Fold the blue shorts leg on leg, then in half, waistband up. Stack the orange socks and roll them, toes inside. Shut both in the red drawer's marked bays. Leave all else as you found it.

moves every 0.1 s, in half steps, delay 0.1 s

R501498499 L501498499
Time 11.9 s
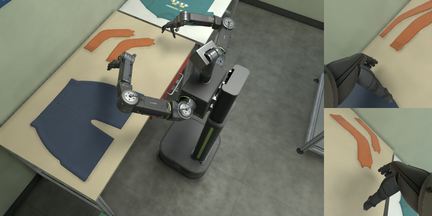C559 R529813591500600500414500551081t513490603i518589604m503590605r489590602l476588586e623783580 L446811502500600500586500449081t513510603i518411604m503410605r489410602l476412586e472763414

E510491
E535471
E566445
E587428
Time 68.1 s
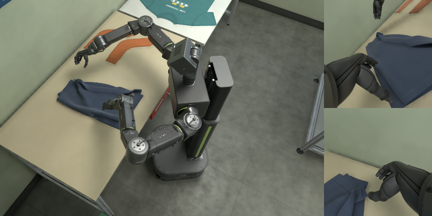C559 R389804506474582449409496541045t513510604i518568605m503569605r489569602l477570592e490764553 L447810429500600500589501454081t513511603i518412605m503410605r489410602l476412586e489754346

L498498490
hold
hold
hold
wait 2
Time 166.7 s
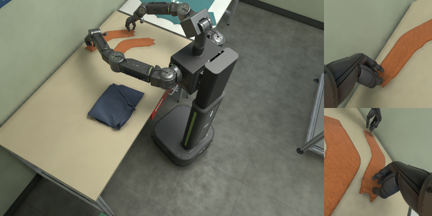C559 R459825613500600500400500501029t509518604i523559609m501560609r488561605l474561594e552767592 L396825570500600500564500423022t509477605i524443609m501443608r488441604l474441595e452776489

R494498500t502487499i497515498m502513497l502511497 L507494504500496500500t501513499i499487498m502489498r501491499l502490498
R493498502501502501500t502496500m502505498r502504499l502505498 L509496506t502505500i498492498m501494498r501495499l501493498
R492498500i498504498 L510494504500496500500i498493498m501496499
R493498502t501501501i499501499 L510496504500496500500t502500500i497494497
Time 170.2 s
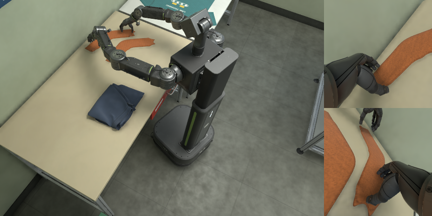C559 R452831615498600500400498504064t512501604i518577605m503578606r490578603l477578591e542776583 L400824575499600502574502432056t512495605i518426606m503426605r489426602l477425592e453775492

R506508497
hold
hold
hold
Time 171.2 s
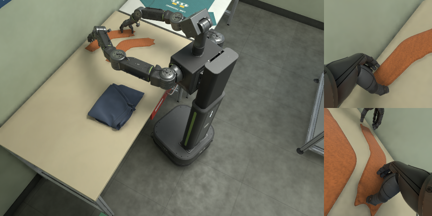C559 R452833615498600500400498504064t512501604i518577605m503578606r490578603l477578591e541778583 L400824575499600502574502432056t512495605i518426606m503426605r489426602l477425592e453775492

R506506497m501500499
R506506497
Rt500500501 L503500500
hold
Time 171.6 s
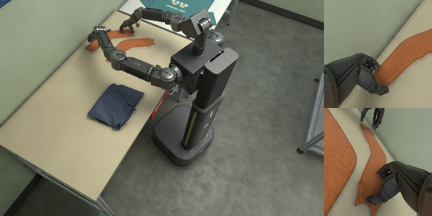C559 R452834615498600500400498504064t512501604i518577605m503578605r490578603l477578591e541779582 L400824575499600502574502432056t512495605i518426606m503426605r489426602l477425592e453775492

Rt501500501
hold
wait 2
Rt501503500i500494501m500495501r500496500l500495501
R504504499i500494500
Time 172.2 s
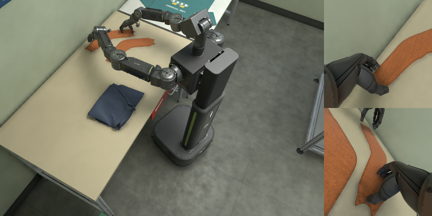C559 R452834615498600500400498504063t512502605i518577605m504578605r490578603l477578591e540779581 L400824575499600502574502432056t512495605i518426606m503426605r489426602l477425592e453775492

Rm500495500l499495501
Rt500504500i500496500m500495500r500496500l499499499
Ri500495500m500495500r500496500l499501499
R504506496i500495500m500495500r500496500l499502498
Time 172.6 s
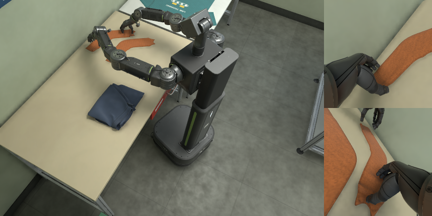C559 R452834615498600500400498504057t513502605i518571605m504572605r490573603l478569593e540779581 L400824575499600502574502432056t512495605i518426606m503426605r489426602l477425592e453775492

Rt500505500i500495500m500495500r500496500
R506504497i500495500m500495500r500495500
Rt501505500i500495500m500495500r500495500l500498499
Rt501506500i500495500m500495500r500495500l500495500
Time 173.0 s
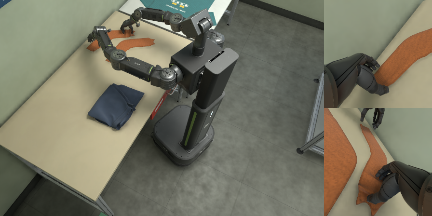C559 R452834615498600500400498504049t512504604i518565605m504566605r490567603l477570591e540779581 L400824575499600502574502432056t512495605i518426606m503426605r489426602l477425592e453775492

Ri500495500m500495500r500494499l500494500
Rt500506500i500495500m500495500r500494499l500494500
Rt500506500i500495500m500495500r500495500l500494500
Rt500506500i500495500m500495500r500496500l500494500
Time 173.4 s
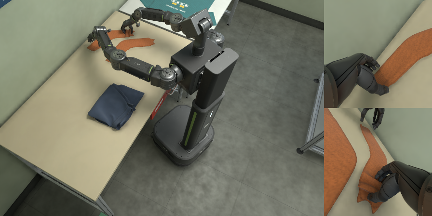C559 R452833615498600500400498504039t512508604i518560605m504560605r490560602l477563591e541779582 L400824575499600502574502432056t512495605i518426606m503426605r489426602l477425592e453775492

Rt501506500i500495500m500496500r500496500l500495500
R504506496t501506500i500495500m500496500r500495500l500495500
Rt501506500i500495500m500496500r500495500l500495500
Rt500506500i500495500m500496500r500495500l500495500
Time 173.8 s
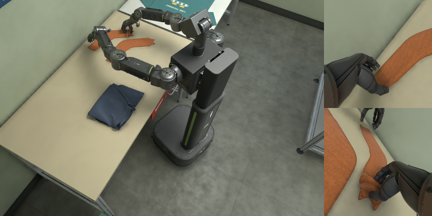C559 R452833615498600500400498504029t512513604i518554605m504555605r490555602l477556591e541779582 L400824575499600502574502432056t512495605i518426606m503426605r489426602l477425592e453775492

R506504497t500506500i500494500m500496500r500495500l500495500
Rt500506500i500494500m500496500r500495500l500495500
R504506499t500506500i500494500m500496500r500495500l500495500
Rt500506500i500494500m500496500r500495500l500495500
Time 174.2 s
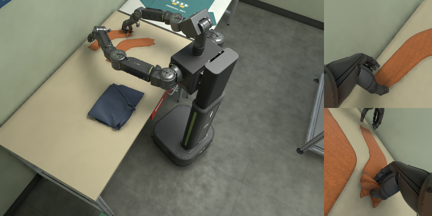C559 R451833615498600500400498504018t512518604i518548606m504550605r490549602l476550592e541779582 L400824575499600502574502432056t512495605i518426606m503426605r489426602l477425592e453775492

R506506497t500506500i500494499m500496500r500495500l500495500
Rt500506500i500493498m500496500r500495500l501495500
R506504497t500506500m500496500r500495500l501495500
R506504497t500507500m500496500r500495500l500495500
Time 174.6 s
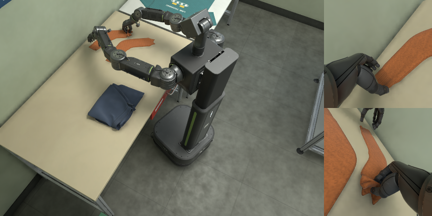C559 R452833615498600500400498504007t512523605i518541605m504545605r490543602l477544592e540779581 L400824575499600502574502432056t512495605i518426606m503426605r489426602l477425592e453775492

Rt500507500m500496501r500496500
Rt501503499m500496500l500498500
Rt500505499i499501500m500499500
Rt502518495i499494498m500497498
Rt503530488i498488494m500494496
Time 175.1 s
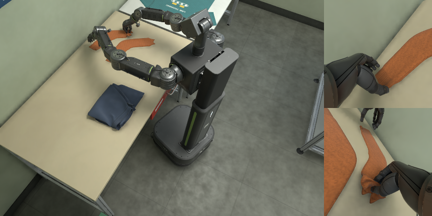C559 R452833615498600500400498504004t512525605i518541605m504541606r490539603l477540592e541779581 L400824575499600502574502432056t512495605i518426606m503426605r489426602l477425592e453775492

Rt505537482i498482491m501491495
hold
hold
Rt505535481i498481490m503490495
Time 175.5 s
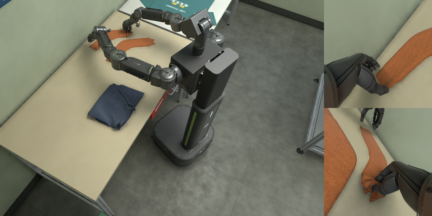C559 R452833615498600500400498504000t512529605i518541605m501541605r490539603l477540592e541779582 L400824575499600502574502432056t512495605i518426606m503426605r489426602l477425592e453775492

R503506497
Rt505535481
hold
R504504496
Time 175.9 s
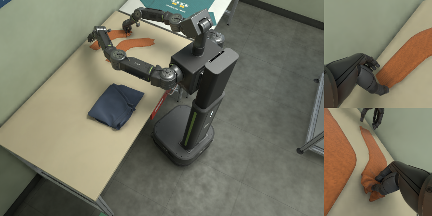C559 R451833615498600500400498504000t512529605i518541605m502541605r490539603l477540592e540779581 L400824575499600502574502432056t512495605i518426606m503426605r489426602l477425592e453775492

hold
R503504497
hold
hold
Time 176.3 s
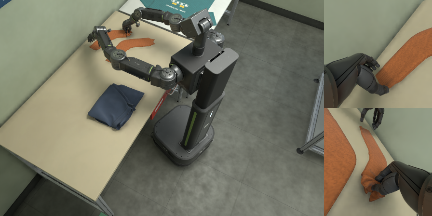C559 R451833615498600500400498504000t512529605i518541605m502541605r490539603l477540592e540779580 L400824575499600502574502432056t512495605i518426606m503426605r489426602l477425592e453775492

hold
R506506497
R504506496
hold
R503504497
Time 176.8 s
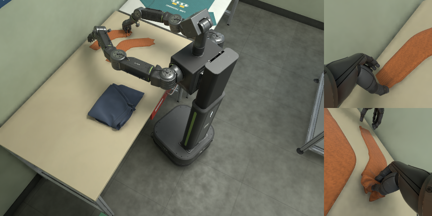C559 R451833615498600500400498504000t512529605i518541605m502541605r490539603l477540592e539780579 L400824575499600502574502432056t512495605i518426606m503426605r489426602l477425592e453775492

hold
hold
hold
hold
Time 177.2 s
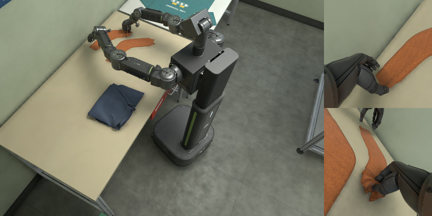C559 R451833615498600500400498504000t512529605i518541605m502541605r490539603l477540592e538780578 L400824575499600502574502432056t512495605i518426606m503426605r489426602l477425592e453775492

R504506496
hold
hold
Rt505536481
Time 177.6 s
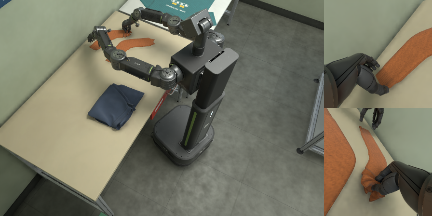C559 R451833615497600500400497504000t512529605i518541605m502541605r490539603l477540592e537781577 L400824575499600502574502432056t512495605i518426606m503426605r489426602l477425592e453775492

R506504497
Rm503489495
R506506497
hold
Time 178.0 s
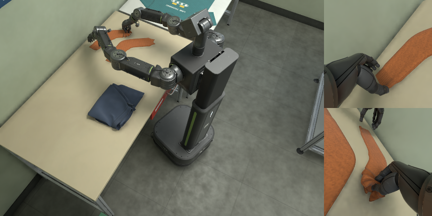C559 R450833615498600500400497504000t512529605i518541605m502541606r490539603l477540592e537781576 L400824575499600502574502432056t512495605i518426606m503426605r489426602l477425592e453775492

Ri497480490
hold
Rm503489494
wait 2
Re506504506 L504502507500498500500
